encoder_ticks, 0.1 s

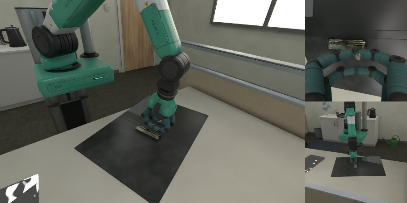R joints -26 48 105 2 39 5, 447 198 64, -19 -7 -98, 92 34 -20, 6, tips 18 -12 131, 18 10 129, -18 8 129, -18 -8 129. Torso joints 791. Camera 788 -95 447, -67 54 -52, 61 79 3
1748,2598,3239,2072,2488,2100,6,18,-12,131,18,10,129,-18,8,129,-18,-8,129,791

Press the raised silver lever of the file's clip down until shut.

1748,2618,3235,2065,2419,2105,50,18,-35,131,18,34,130,-18,30,130,-18,-30,130,791
